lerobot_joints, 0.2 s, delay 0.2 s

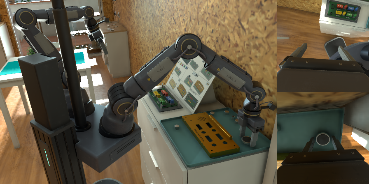R joints 32 40 -34 74 13 55 -28, 366 -622 839, 0 0 -100, -56 -83 0, 60. L joints 1 -15 13 111 -11 71 -19, 336 211 1123, 27 -15 -95, -50 -86 0, 110. Torso joints 487. Base. Camera -556 -875 1493, 66 62 -43, 66 -75 -7
{"right_j1.pos": 31.6, "right_j2.pos": 39.7, "right_j3.pos": -34.3, "right_j4.pos": 74.0, "right_j5.pos": 12.6, "right_j6.pos": 54.6, "right_j7.pos": -27.6, "right_grip.pos": 55, "left_j1.pos": 1.1, "left_j2.pos": -15.4, "left_j3.pos": 12.8, "left_j4.pos": 110.6, "left_j5.pos": -10.7, "left_j6.pos": 71.5, "left_j7.pos": -19.1, "left_grip.pos": 100, "t1.pos": 486.5, "forward.pos": 0.0, "left.pos": 0.0, "turn_left.pos": 0.0}

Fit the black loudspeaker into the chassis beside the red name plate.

{"right_j1.pos": 31.6, "right_j2.pos": 39.8, "right_j3.pos": -34.4, "right_j4.pos": 73.9, "right_j5.pos": 12.6, "right_j6.pos": 54.9, "right_j7.pos": -27.2, "right_grip.pos": 12, "left_j1.pos": 1.1, "left_j2.pos": -15.4, "left_j3.pos": 12.8, "left_j4.pos": 110.6, "left_j5.pos": -10.7, "left_j6.pos": 71.5, "left_j7.pos": -19.1, "left_grip.pos": 100, "t1.pos": 486.5, "forward.pos": 0.0, "left.pos": 0.0, "turn_left.pos": 0.0}
